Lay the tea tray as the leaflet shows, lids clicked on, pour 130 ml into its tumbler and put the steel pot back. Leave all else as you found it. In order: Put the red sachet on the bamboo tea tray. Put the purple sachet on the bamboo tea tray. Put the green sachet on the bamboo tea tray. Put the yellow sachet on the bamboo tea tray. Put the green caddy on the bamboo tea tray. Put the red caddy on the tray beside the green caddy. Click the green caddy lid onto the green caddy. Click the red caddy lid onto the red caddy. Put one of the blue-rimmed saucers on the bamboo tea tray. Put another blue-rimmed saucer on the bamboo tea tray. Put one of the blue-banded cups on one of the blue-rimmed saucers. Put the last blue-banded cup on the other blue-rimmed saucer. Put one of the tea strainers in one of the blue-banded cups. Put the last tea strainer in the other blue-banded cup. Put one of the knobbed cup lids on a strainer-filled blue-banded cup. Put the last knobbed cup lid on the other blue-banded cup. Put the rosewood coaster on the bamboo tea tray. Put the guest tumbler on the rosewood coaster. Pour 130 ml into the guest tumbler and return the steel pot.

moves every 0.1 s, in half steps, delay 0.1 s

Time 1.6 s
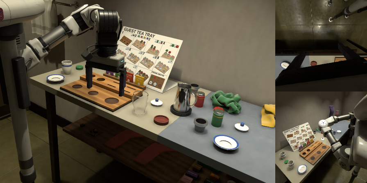C525 R478603457499600500408499538110e446557541

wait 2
R500502500
Re502494502
Re503488503
Re505482505
Re505482505
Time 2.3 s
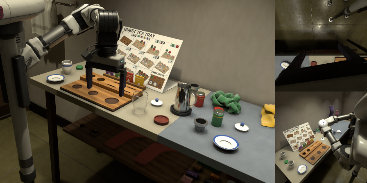C525 R478603457499600500408500538110e447556541

Re505480505
Re505480505
Re507476506
R502500500e507474506
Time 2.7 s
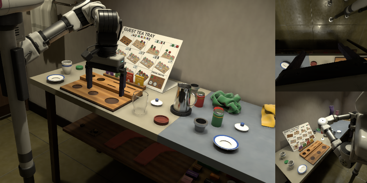C525 R478603457499600500408499538110e448552542

Re507472504
Re507474504
Re507472504
Re507472504
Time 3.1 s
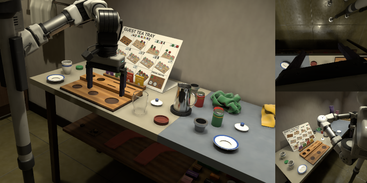C525 R478603457499600500408499539110e449547543

Re507472504
Re507474504
Re508474502
Re508476502
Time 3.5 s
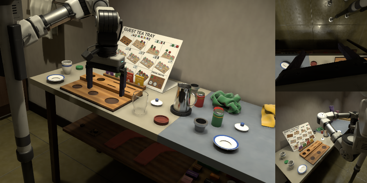C525 R478603457499600500408499539110e451541543

Re506478501
R500498500e504482501
R502498500e504486501
Re504488501
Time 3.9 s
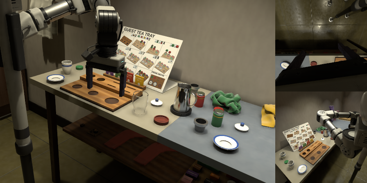C525 R478603457499600500408499539110e452537543

hold
hold
hold
hold
